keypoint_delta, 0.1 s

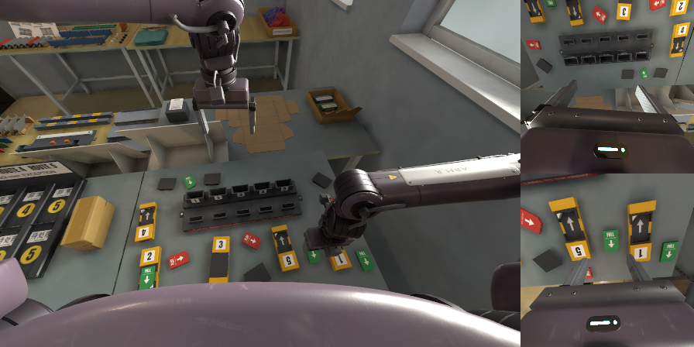R 175 585 148, -1 100 -1, 99 1 14, 71. L -82 323 377, 0 100 0, -100 0 0, 110. Base. Head 0 54. Camera 1551, 0 81 58, 100 0 0

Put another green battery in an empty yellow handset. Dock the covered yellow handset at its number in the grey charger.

R499502500501500501501500501 L498500499501500502501500497 B500500500
